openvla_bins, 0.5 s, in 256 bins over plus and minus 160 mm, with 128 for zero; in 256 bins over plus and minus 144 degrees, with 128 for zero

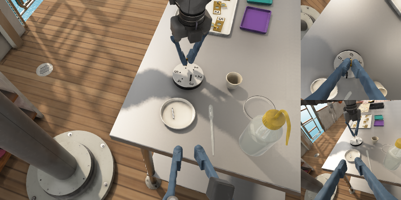R 74 107 452, 2 -49 87, 100 -5 -5, 22. L 114 -129 737, 7 50 86, 96 -26 8, 3. Camera 640, -6 -51 -86

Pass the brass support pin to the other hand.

128 128 128 128 128 128 45 127 129 132 128 128 128 0
